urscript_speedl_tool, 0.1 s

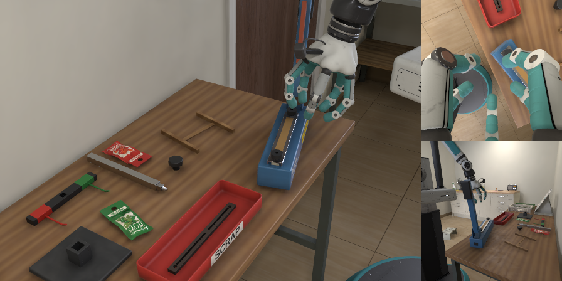R 190 508 902, -30 95 -7, 30 16 94, 60, tips 0 -38 147, 36 -12 146, 22 31 147, -22 31 146, -36 -12 147. Base. Camera 731, -1 54 84, 100 3 0

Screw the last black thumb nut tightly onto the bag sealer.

halt
